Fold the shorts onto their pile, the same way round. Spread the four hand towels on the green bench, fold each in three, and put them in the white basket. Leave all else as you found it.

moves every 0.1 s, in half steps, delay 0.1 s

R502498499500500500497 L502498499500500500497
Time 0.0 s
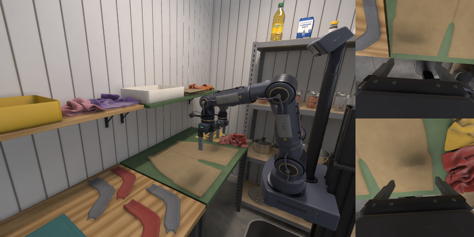C516 R581619544500600500558500581110e653530536 L537597450500600500558500582110e593518399

R491500492501498504500 L504504494
R473504482503496509490 L506512487501500502490
R449508469507494515500 L509520478503500503500
R428512457511492520483 L513528470504500505493
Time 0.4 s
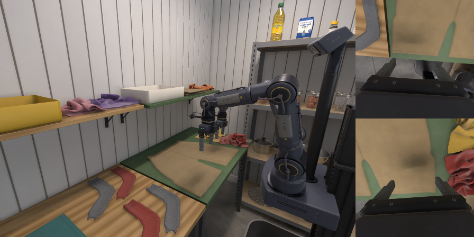C516 R577620541496600501556501583105e652530536 L537599449499600500558500582100e594518399

R416514450512492523500 L516534465504500505500
R413514447511490526494 L517536463504500505494
R411512448511490526500 L517534463504500505500
R413512447513490525493 L518534465504500507493
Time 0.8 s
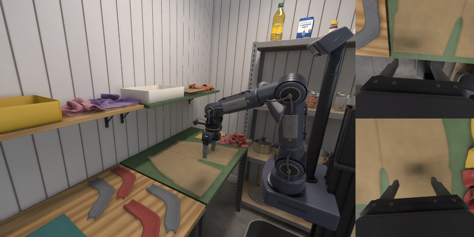C516 R560623531480598508551503586087e644531532 L540606441496600503558500582087e598518394

R413512447513490525500 L516536465504500507500
R413512447511490526493 L517536463504500505493
R411512448511490526500 L517536463504500505500
R413510447513490525494 L516534465504500505494
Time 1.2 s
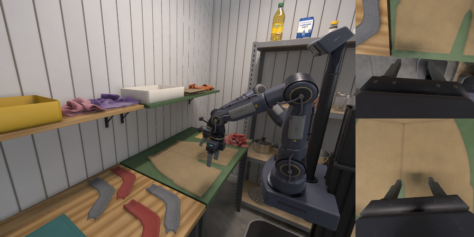C516 R541626520463592514544504590073e633535524 L543614434492599506558500581073e603517390

R413510447513490527500 L516534465502500506500
R415510448511490526493e451530449 L516534465502500506493
R413510449511490526500e450536447 L518534465504500505500
R413510449513490525493 L518534465504500505493
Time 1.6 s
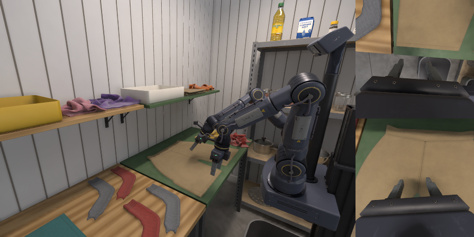C516 R523629509446582518537503593060e622540512 L546622426488599508558500581060e606517388

R413508447513490527500 L518534465504500505500
R414508447511490528497 L518534465504500505497
R426506455510490522500 L515530470504500505500
R442504465508492518500 L513524477
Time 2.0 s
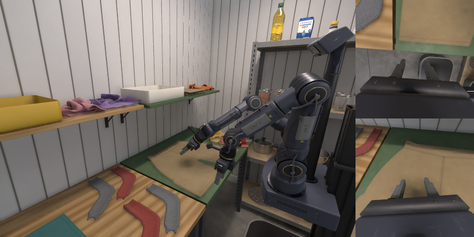C516 R505631498431570520529501596050e613549499 L549629419485598511558500581050e609517387

R466500480506496513500 L508512487501500502500
hold
hold
L503498501
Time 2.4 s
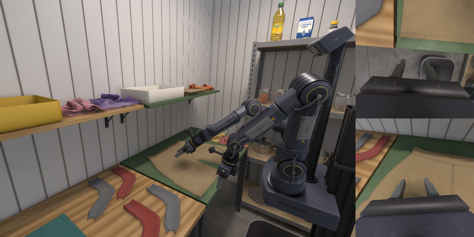C516 R498632494426564521527500596050e609554491 L550632417483598512558500581050e609517387

hold
hold
hold
R503496503 L504498501
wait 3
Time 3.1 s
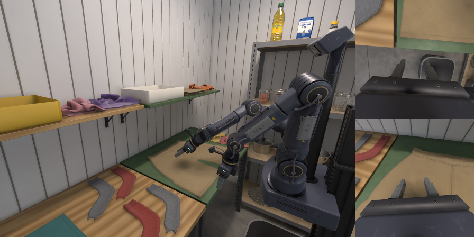C516 R498631494426564521527500596050e609554491 L550632417483598512558500581050e609517387

B502500500
B511500500
B526500500
R499502504 B540500499
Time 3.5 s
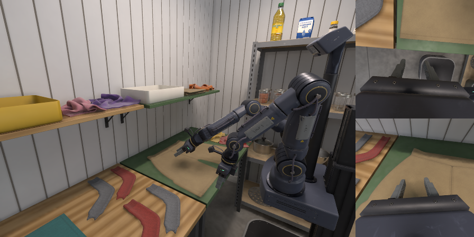C516 R495631497426564521527499596050e605554494 L547631419483598512558500581050e605517390

B550500499
B550500499
B544500500
B530500500
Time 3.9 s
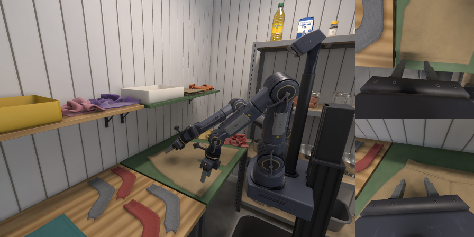C516 R480632508426564521527500596050e593554503 L532632430484598512558500581050e592517399

hold
hold
hold
hold
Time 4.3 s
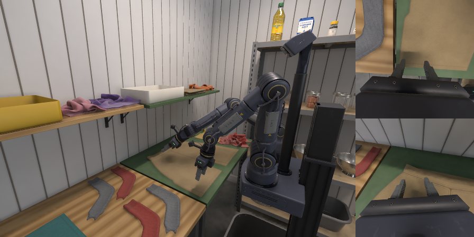C516 R476631510426564521527500596050e587554507 L528631432483598512558500581050e587517403

hold
hold
hold
R502498499
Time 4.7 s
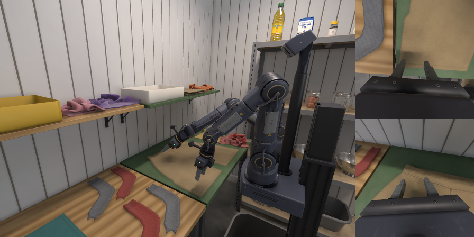C516 R476632511426564521527500596050e587554508 L528632433484598512558500581050e586517403

R491502499500502500500 L499504498
R480508498500504500500 L496510495
R466514494500506500500 L492518490
R458518493500508500500 L491522486
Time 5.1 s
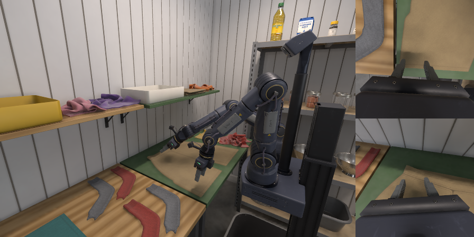C516 R473633511427564522529499596050e585557508 L527633432484598512558500581050e585517404

R451520493500510500500 L489526485
R452524495499512503500 L489528487
R458528495499512503500 L492532490
R466534499501512502500 L497536492
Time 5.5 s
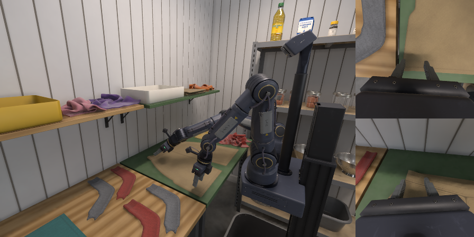C516 R463638509429564527536500593050e579572506 L524639429484598512558500581050e578518406

R477532501 L501534497
R488526502 L502526499
R496512501 L503514501
hold
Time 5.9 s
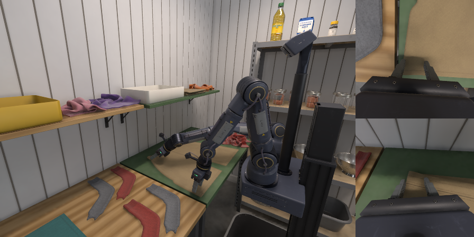C516 R458645509430564531540500592050e576591503 L524646429484598512558500581050e571520409

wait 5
R504496499
hold
hold
hold
L502500499
R503502501 L502502499
